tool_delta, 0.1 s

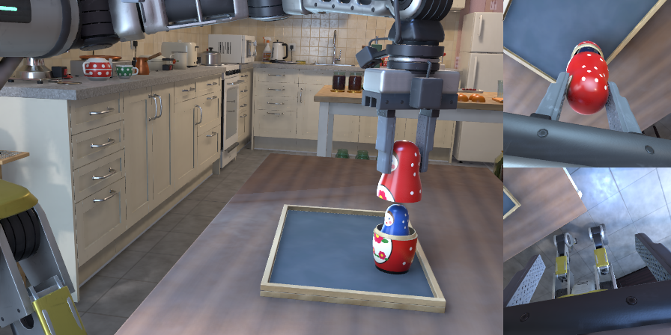R -134 -44 428, 0 100 0, -49 0 -87, 110. L 203 147 674, -1 100 0, 96 1 29, 43. Base. Camera 1104, 1 23 97, 100 -3 0

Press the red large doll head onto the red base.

R500500500 L500500506499499500490
